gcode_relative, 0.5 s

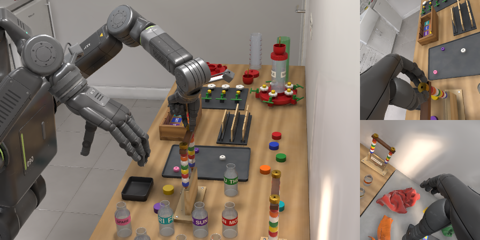R 437 -304 431, 0 0 -100, 100 0 0, 96, tips 15 -12 123, 21 106 124, 4 106 125, -13 107 122, -28 104 102. L 489 165 247, 0 0 -100, 45 -90 0, 14, tips 15 -32 124, 24 -60 125, 6 -61 125, -10 -43 56, -22 -41 51. Base. Camera 745 -1081 914, -20 87 -46, 98 20 -5

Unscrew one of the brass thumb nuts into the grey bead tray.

T1 G91 G1 X-0.5 Y0.4 Z0.3
T2 G91 G1 X0.3 Y0.8 Z0.0 A0.1 B0.0 C0.9 S5.9
T2 M100 (thumb) -1.8 13.6 4.6
T2 M100 (index) 0.8 -6.0 1.7
T2 M100 (middle) 0.8 -6.7 2.4
